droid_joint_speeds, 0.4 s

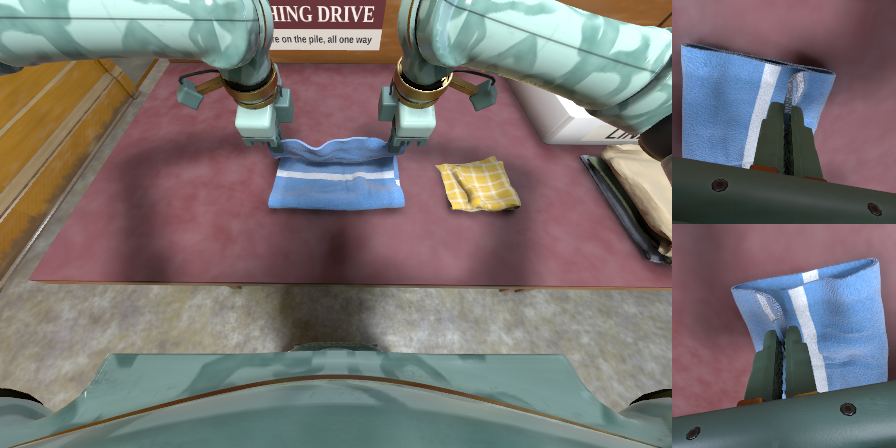R joints 102 32 -79 110 118 -121 29, 528 -110 104, 23 -1 -97, -97 2 -23, 5. L joints 118 32 -99 110 117 -98 16, 532 111 99, 22 0 -98, 98 -3 22, 3. Torso joints 193. Base. Head 0 62. Camera 199 0 405, 47 0 -88, 0 -100 0

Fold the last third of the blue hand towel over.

[-0.12, 0.11, -0.14, 0.58, -0.55, 0.04, 0.41, 0.97, -0.06, 0.10, -0.12, 0.58, -0.67, 0.08, 0.52, 0.96, 0.000, 0.000, 0.000, 0.000, 0.00, 0.00]
